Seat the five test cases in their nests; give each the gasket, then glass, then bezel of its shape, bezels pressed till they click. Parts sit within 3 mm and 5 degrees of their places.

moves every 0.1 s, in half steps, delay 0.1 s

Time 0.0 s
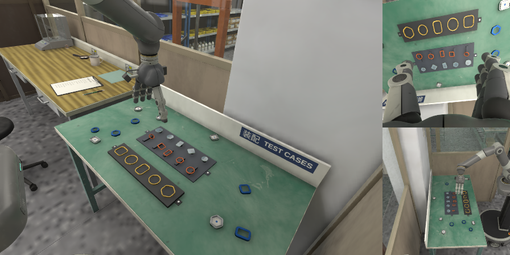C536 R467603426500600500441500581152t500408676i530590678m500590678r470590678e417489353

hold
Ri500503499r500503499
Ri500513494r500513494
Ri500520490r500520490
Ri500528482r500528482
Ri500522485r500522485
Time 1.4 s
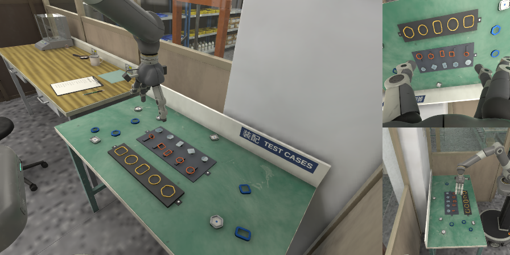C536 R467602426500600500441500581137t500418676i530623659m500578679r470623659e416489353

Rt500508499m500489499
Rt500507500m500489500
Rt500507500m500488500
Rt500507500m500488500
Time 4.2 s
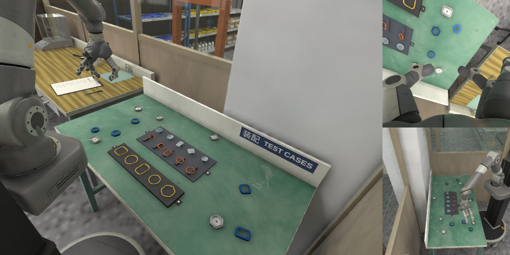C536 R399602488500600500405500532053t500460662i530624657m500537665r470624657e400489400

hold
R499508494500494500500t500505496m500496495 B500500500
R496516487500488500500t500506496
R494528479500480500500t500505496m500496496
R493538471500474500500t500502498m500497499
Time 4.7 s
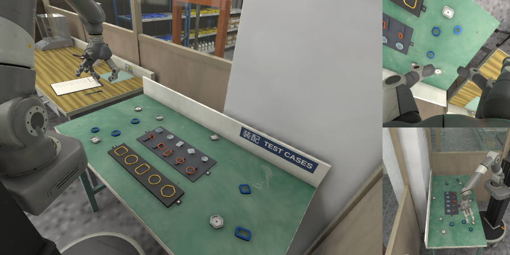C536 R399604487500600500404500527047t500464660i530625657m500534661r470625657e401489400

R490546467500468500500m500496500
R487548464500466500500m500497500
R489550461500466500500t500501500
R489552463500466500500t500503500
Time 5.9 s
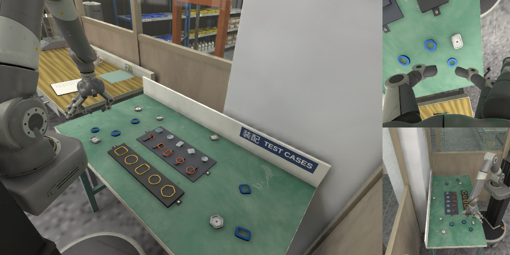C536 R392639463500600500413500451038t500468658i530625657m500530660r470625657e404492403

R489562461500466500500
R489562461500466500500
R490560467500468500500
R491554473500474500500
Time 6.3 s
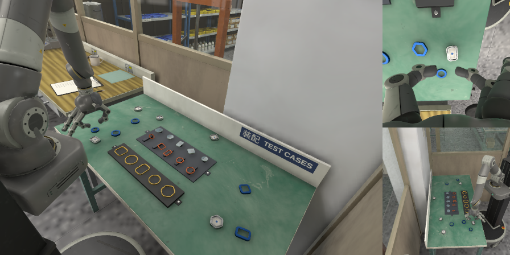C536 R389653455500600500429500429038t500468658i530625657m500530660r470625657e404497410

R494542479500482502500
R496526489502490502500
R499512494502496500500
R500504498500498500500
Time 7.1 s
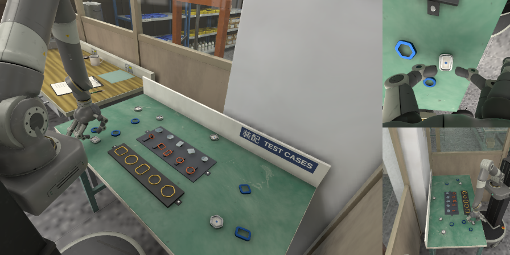C536 R388663450500600500441500419038t500468658i530625657m500530660r470625657e402502415

hold
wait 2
R500508500
R500518500
R500524500
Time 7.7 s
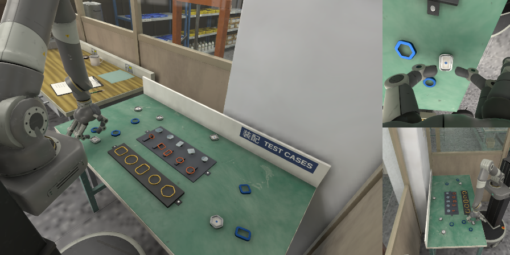C536 R388663450500600500441500419038t500468658i530625657m500530660r470625657e402503416

R500524500
R500522500
R500516500t500504500m500496500
R500510500m500495500
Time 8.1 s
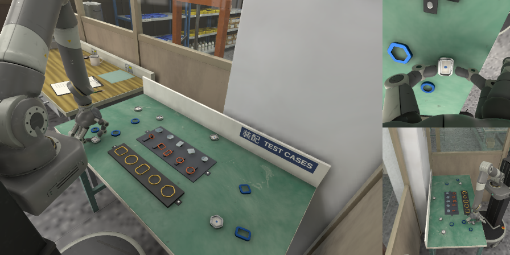C536 R388669450500600500441500419038t500468658i530625657m500530660r470625657e401507419

R500504500t500504500
Rt500503500m500495500
R500500500t500503500m500495500
Rt500499500m500500501
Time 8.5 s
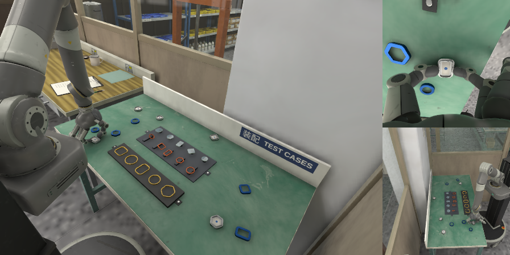C536 R387670450500600500441500419029t500472658i530625657m500524660r470625657e400508420

Rt500500499i500498502m500498499r500498502
Rt500501498i500494505m500497498r500494505
Rt500503499i500493506m500495498r500493506
Ri500492506m500496499r500492506
Ri500492506r500492506
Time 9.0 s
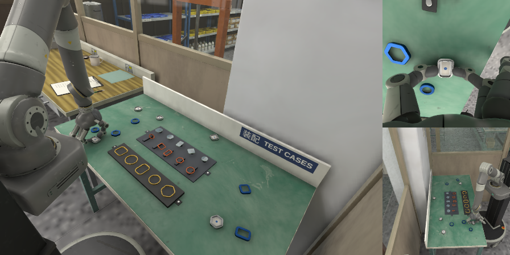C536 R387670450500600500441500419029t500471658i530620661m500523659r470620661e400508420

R500498500i500492506r500492506
R500490500i500492505r500492505
R502476500i500492505r500492505
R509458494500506500500e505466471
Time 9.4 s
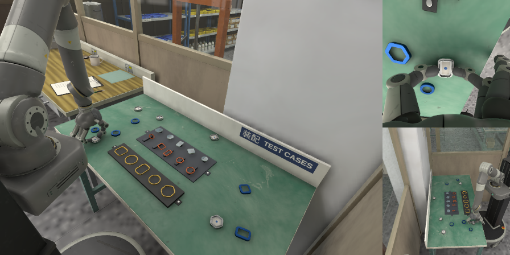C536 R387669450500600500441500419028t500472658i530611667m500523660r470611667e401507420

R516446489500512500500e509458460
R527452479500520500500
R540464472500526500500
R547480467498532500500
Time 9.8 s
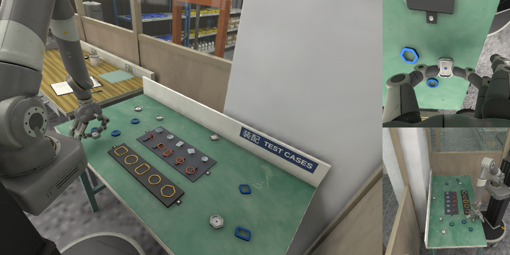C536 R392658447500600501432500427028t500472658i530606671m500523660r470606671e404497410

R549494467498534500500
R549500467500536500500
R550500464500536498500
R550500464500534498500
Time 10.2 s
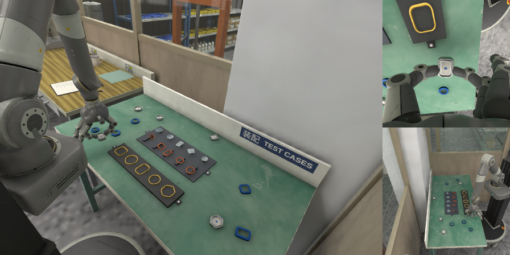C536 R402657440500600500417500445028t500472658i530606671m500523660r470606671e408495407

R550500464498534500500
R550500464498534500500
R550500464500534500500
R549500467500534500500
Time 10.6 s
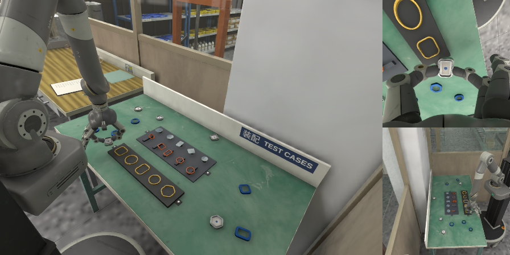C536 R413657432500600500405500469028t500472658i530606671m500523660r470606671e413493404

R551500466500536498500
R550500464500536498500
R548500463500534500500
R550500464500534500500
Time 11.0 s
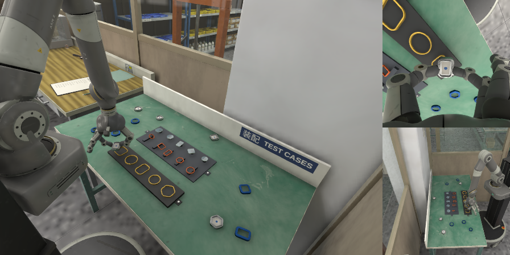C536 R425657425500600500400500496028t500472658i530606671m500523660r470606671e419492401

R551498466500534500500
R551498466500534500500
R550500464500536498500
R550500464500536498500
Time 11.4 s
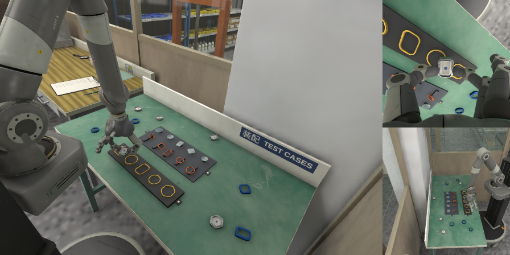C536 R436657417500600500403500523028t500472658i530606671m500523660r470606671e428491396

R548500465500534500500
R548502465500534500500
R549504467498534500500
R545512469498530500500
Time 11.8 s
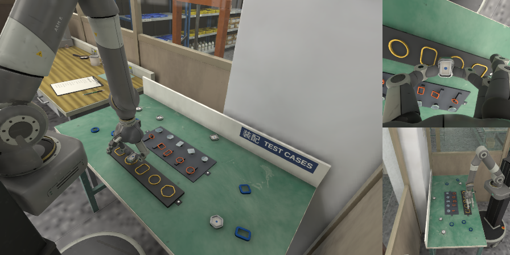C536 R447657409500600500413500549028t500472658i530606671m500523660r470606671e435491391

R538522473500526498500
R527528481500518498500
R516526489500512500500
R507514495
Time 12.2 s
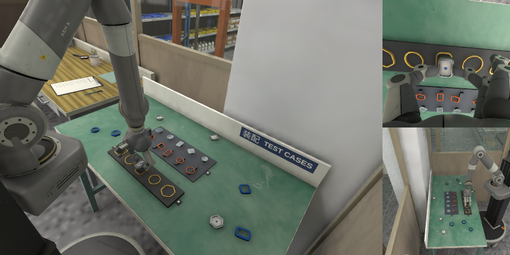C536 R456662403500600500425500566028t500472658i530606671m500523660r470606671e445496391

hold
R498500500
hold
hold
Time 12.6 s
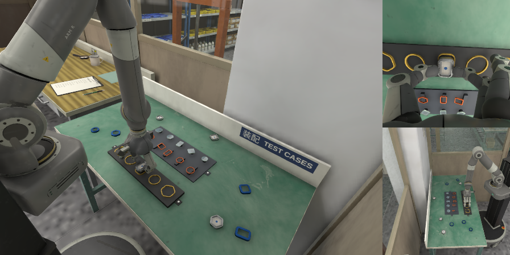C536 R456663402500600500426500567028t500472658i530606671m500523660r470606671e445497391

hold
hold
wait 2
R500506502
R500512502
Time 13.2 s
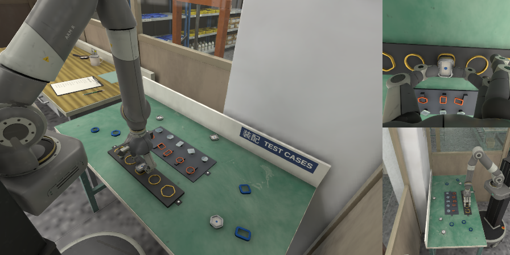C536 R456664403500600500426500567028t500472658i530606671m500523660r470606671e446497392

R500514502
R500514500t500502499m500497499
R500512500t500501500m500499500
Rt500499500m500501500
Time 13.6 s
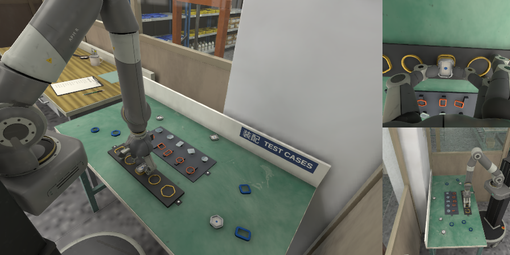C536 R456667403500600500426500567028t500472658i530606671m500523660r470606671e448500394

R500502500t500497500m500502500
Rt500496500m500504500
hold
hold
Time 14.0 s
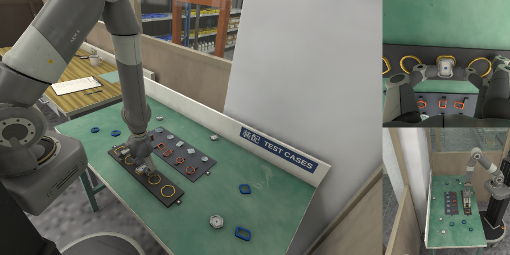C536 R456667403499600500426499567032t500470658i530606670m500525660r470606670e448500393

hold
hold
R500494500t500498500i500501500m500504500r500501500
R502482502t500492503i500509494m500510504r500509494
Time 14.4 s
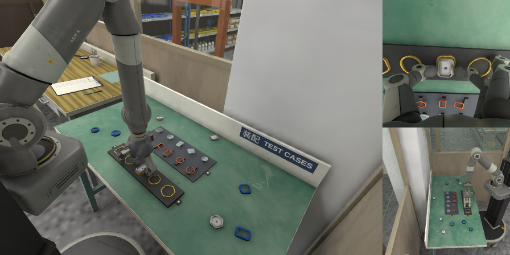C536 R456667403499600500426499567036t500468658i530606670m500528660r470606670e448500393

R512468510t500493503i500514490r500514490
R526458520500498500500i500514489r500514489
R547462534502496500500i500511492r500511492e485480482
R566472547502494498500e497494494
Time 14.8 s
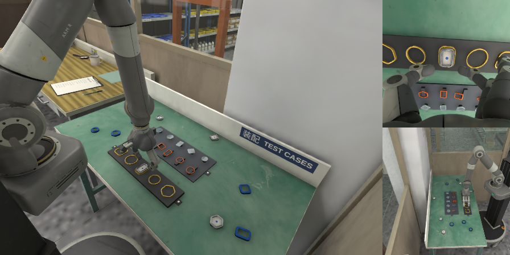C536 R461659406500600501425500566052t500462661i530619661m500537664r470619661e445495389

R576486557502494498500i500503497r500503497e515510503
R582496558502494500500e526522509
R584500560502492500500i500501499r500501499e531528513
R582500560502492498500t500499501i500505496r500505496
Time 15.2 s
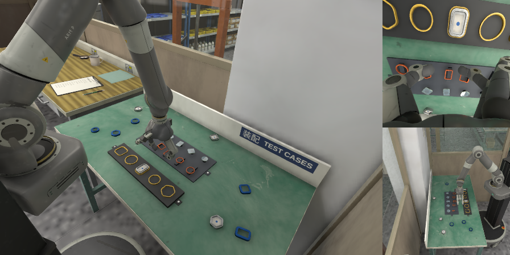C536 R478657419501600502422499562053t500461661i530620661m500537664r470620661e447496389

R582500560504492497500i500505496r500505496
R582500560504492497500
R584500560504494497500
R582500560504494497500
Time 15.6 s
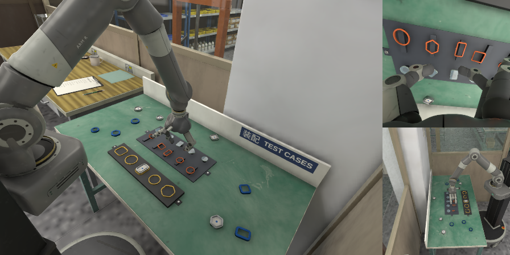C536 R496657432501600503418499557053t500460662i530624658m500537664r470624658e454504392

R582500560502492498500
R582500560504492497500
R582500560504492497500
R582500560504492497500
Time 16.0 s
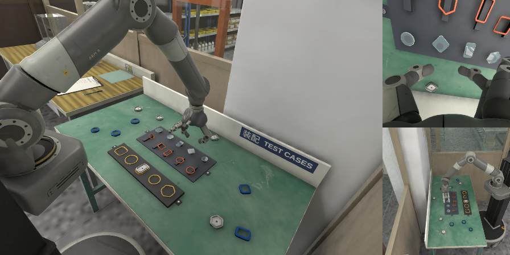C536 R517657448502600505414499551054t500460662i530623658m500537664r470623658e464518397

R582502560504492497500
R582506558504494497500
R575514553503494495500
R562524548503494495500
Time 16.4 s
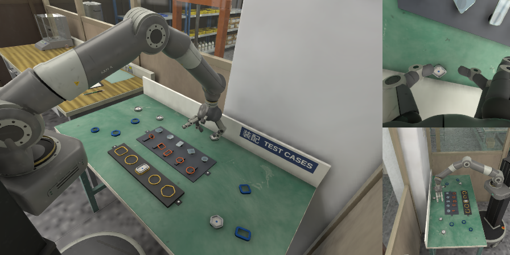C536 R533658460503600507412499547054t500460662i530623658m500537664r470623658e470530400

R543530535
R526530520502498498500
R512518508
hold
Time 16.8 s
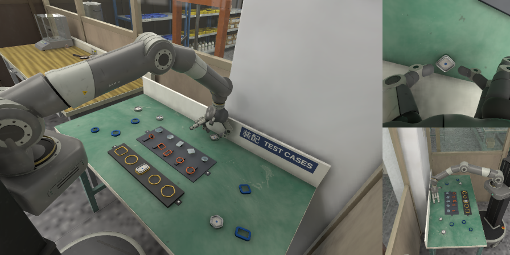C536 R541664466503600507411500545054t500460662i530623658m500537664r470623658e474545404

hold
hold
R502506502
R502514502
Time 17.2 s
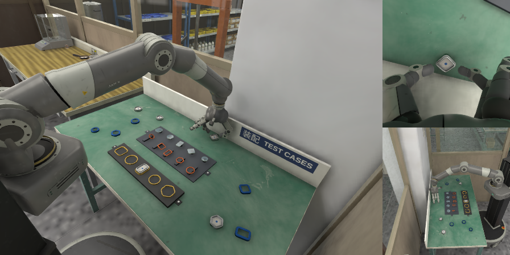C536 R541664466504600508411500545054t500460662i530623658m500537664r470623658e474546404

R500520502
R500520502
R500518502
R500514502t500503497m500496496
